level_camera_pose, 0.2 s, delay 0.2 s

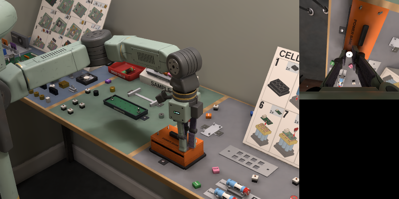R 62 784 1141, 0 100 0, 54 0 84, 15. Base. Camera 856, -2 49 87, 100 5 0
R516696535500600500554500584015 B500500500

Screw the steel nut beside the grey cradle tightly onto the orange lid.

R516696535500600500554500584027
